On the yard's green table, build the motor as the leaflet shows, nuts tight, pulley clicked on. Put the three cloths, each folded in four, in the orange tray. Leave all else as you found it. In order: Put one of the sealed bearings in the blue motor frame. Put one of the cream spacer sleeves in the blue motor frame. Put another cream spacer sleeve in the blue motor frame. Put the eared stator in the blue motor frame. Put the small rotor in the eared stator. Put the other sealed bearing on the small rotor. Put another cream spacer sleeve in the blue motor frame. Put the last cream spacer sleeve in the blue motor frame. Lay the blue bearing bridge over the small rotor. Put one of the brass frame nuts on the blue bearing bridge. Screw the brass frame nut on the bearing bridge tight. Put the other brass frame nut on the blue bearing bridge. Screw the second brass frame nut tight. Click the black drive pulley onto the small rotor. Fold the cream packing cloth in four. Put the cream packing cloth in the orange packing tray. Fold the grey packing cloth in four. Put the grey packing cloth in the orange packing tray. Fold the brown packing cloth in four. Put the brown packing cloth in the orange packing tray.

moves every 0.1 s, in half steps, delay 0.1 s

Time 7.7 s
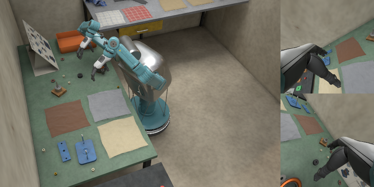C547 R410822647500600500428500431096t515488623i521606624m504606625e398816716 L447791561500600500572500569096t515512623i521394624m504394625e517790561

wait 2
R500502500 L500502500
Re501498504 Le503498496
Re501494506 Le505494495
R500500500 L500500500
Re503492509 Le505492495
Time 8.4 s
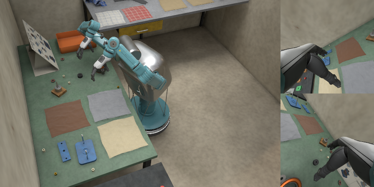C547 R410823647500600500428500431096t515488623i521606624m504606625e398815716 L447791561500600500572500569096t515512623i521394624m504394625e517790561

Re504488513 Le507488493
R500500500e506486513 Le511486492
Re504488513 Le509486491
Re506486515 Le509486491
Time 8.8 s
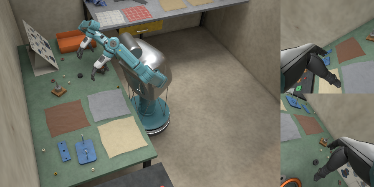C547 R411823647500600500428500431096t515488623i521606624m504606625e399812719 L447791561500600500572500569096t515512623i521394624m504394625e520787559

Re508484515 L498502498e511484492
Re507482517 Le511482492
Re507480517 Le513482492
Re509478518 L500502500e513480492
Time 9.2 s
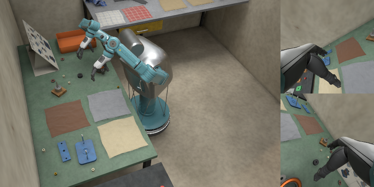C547 R410823647500600500428500431096t515488623i521606624m504606625e401808723 L447791561500600500572500569096t515512623i521394624m504394625e522783557

Re509478518 Le513478494
Re509476518 Le513478494
Re509476518 Le513478494
Re509474518 Le513476496
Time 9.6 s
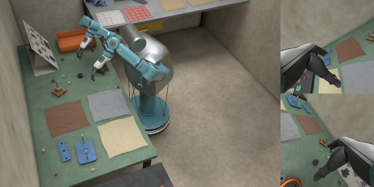C547 R410823647500600500428500431096t515488623i521606624m504606625e402804726 L447791561500600500572500569096t515512623i521394624m504394625e524780556

R500502500e510474516 Le513476496
Re510474516 Le513476496
Re510472516 Le512476498
Re510472514 Le511478498
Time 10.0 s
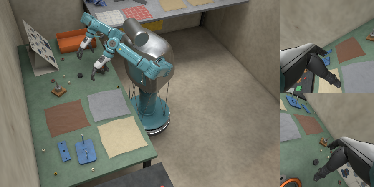C547 R410823647500600501428500431096t515488623i521606624m504606625e405797730 L447791561500600500572500569096t515512623i521394624m504394625e528773555

Re508474511 Le511478498
Re508472511 Le510476500
Re508472511 Le510476500
Re509472509 Le510476500
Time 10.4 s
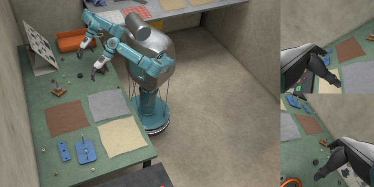C547 R410823647500600501428500431096t515488623i521606624m504606625e407791732 L447791561500600500572500569096t515512623i521394624m504394625e530768555

Re507472509 Le510476500
Re507470509 Le508476499
Re509468509 Le510474500
Re507466507 L500500500e510472502
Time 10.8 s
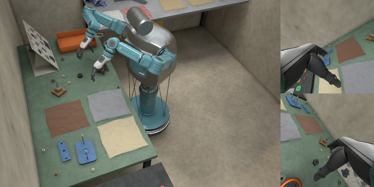C547 R410823647500600501428500431096t515488623i521606624m504606625e408785734 L447791561500600500572500569096t515512623i521394624m504394625e532763555

Re507468505 Le508474501
R500498500e505468505 Le508474501
Re505466505 L500500500e508474501
Re506466503 Le508474501
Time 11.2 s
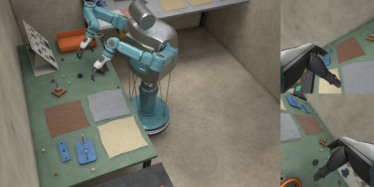C547 R410823647500600501428501431096t515488623i521606624m504606625e410778735 L447791561500600500572500569096t515512623i521394624m504394625e534757556

Re506466503 Le506474503
Re504472501 Le506476503
Re504476501 Le504480501
Re502478500 L500498500e504482501
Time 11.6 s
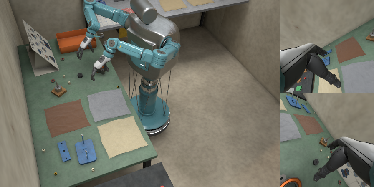C547 R410823647500600501428501431096t515488623i521606624m504606625e410772736 L447791561500600500572500569096t515512623i521394624m504394625e535752556

Re502478498 Le504484501
R500500500e502482498 Le502488500
Re502484502 L500498500
R500498500
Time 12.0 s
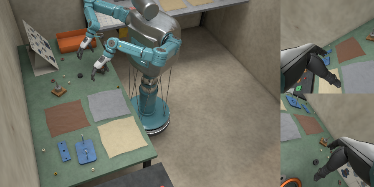C547 R410823647500600500428500431096t515488623i521606624m504606625e411767736 L447791561500600500572500569096t515512623i521394624m504394625e535749556

Re500490500 L500498500e502490502
Re502488500 Le502488502
hold
hold
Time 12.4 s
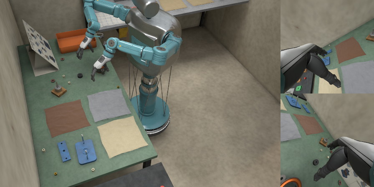C547 R410822647500600500428500431096t515488623i521606624m504606625e411766735 L447791561500600500572500569096t515512623i521394624m504394625e535747556

hold
L500498500
hold
hold
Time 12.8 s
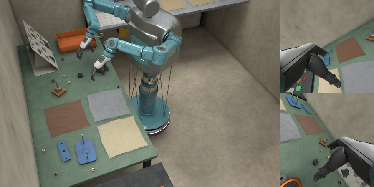C547 R410823647500600500428500431096t515488623i521606624m504606625e411766735 L447791561500600500572500569096t515512623i521394624m504394625e535747556

hold
R493500505500502500500t500502501i500498501m500498500
R486502512500504500500t500507501i500493501m500492500
R476504521500506500500t500511501i500489501m500488500
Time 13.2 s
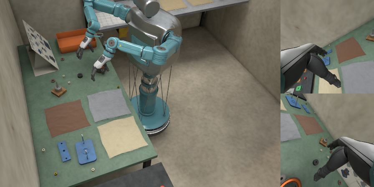C547 R410823648500600500427500432096t515489623i521604625m504605625e412766737 L447791561500600500572500569096t515512623i521394624m504394625e535747556

R468506525500510500500t500512500i500487500m500488500
R459508530500512500500t500512500i500489500m500488500
R454510537500514500500t500512500i500489500m500488500
R444510544500516500500t500513500i500488500m500488500
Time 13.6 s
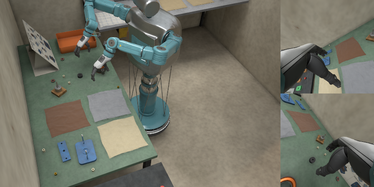C547 R403824652500600500423500436074t515502624i521590625m504592625e413767741 L447791561500600500572500569096t515512623i521394624m504394625e535747556

R437512551500518500500t500506500i500497500m500499500
R435512552500520500500t501522497i500487499m500494499
R435514552500520502500t500502500i500497500m500496500
R435514552500520502500t500510499i500491499m500494499
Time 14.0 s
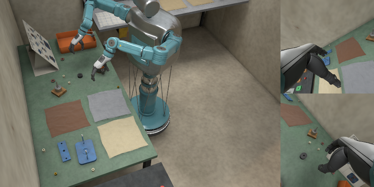C547 R389827664501600500414500448043t516521624i521577625m504581625e418770750 L447791561500600500572500569096t515512623i521394624m504394625e535747556

R433512552500520500500t499493501i500503500m500498500
R433512552500520500500
R433514552500520500500
R435514550500520502500t500497500
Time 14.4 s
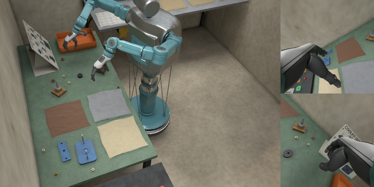C547 R375830675501600500408500461046t515517624i521577625m504578625e421772754 L447791561500600500572500569096t515512623i521394624m504394625e535747556

R435514550502520502500
R436520549502518500500
R438530547500518500500
R445546540500520502500e488498488
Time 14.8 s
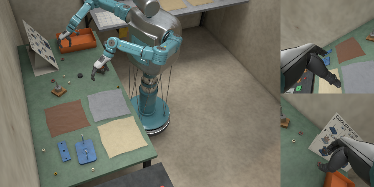C547 R361834686501600500403501475048t515515624i521578625m504578625e421772754 L447791561500600500572500569096t515512623i521394624m504394625e535747556

R453556531500520502500
R462558520500518502500
R473560514500516500500
R483552507500512500500
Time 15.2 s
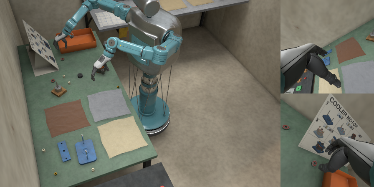C547 R352844691500600500401500487048t515515624i521578625m504578625e418772750 L447791561500600500572500569096t515512623i521394624m504394625e535747556

R489544504500510500500
R493532503500508502500
R494522501500506502500
R496512499
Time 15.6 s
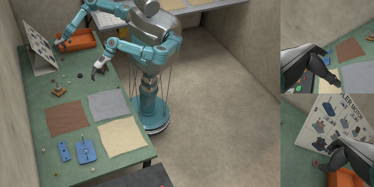C547 R349854693500600500400500495048t515515624i521578625m504578625e416774746 L447791561500600500572500569096t515512623i521394624m504394625e535747556

hold
hold
hold
R500504500
R498510500
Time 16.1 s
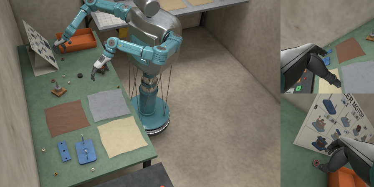C547 R349855693500600500400500496048t515515624i521578625m504578625e415775745 L447791561500600500572500569096t515512623i521394624m504394625e535747556

R496518499
R496524499
R498532502
R498536500500500498500
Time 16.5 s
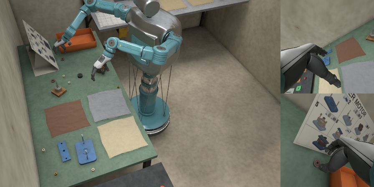C547 R348859693500600500400500496048t515515624i521578625m504578625e414776743 L447791561500600500572500569096t515512623i521394624m504394625e535747556

R498540500e489508478
R498538500e491508478
R498532500e493512483
R502528500e496510487
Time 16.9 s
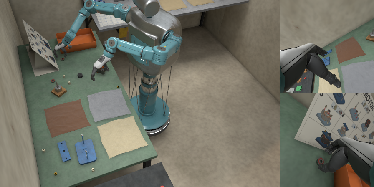C547 R347867692501600500400501496048t515515624i521578625m504578625e412779738 L447791561500600500572500569096t515512623i521394624m504394625e535747556

R502522500
R500514500
R500508500
hold
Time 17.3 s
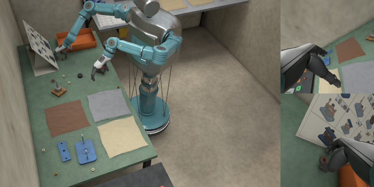C547 R348872692501600500400501496048t515515624i521578625m504578625e412780737 L447791561500600500572500569096t515512623i521394624m504394625e535747556

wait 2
R502502500
R502504500502500502500
R502506500
R502506500500500500500
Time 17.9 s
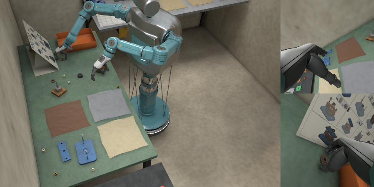C547 R348872693500600500400500496048t515515624i521578625m504578625e412780737 L447791561500600500572500569096t515512623i521394624m504394625e535747556

hold
R500504500
hold
R500502500
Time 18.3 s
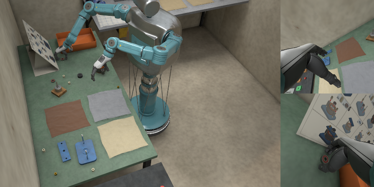C547 R348873693500600500400500496048t515515624i521578625m504578625e412781736 L447791561500600500572500569096t515512623i521394624m504394625e535747556

R500502500
hold
R500502500
hold
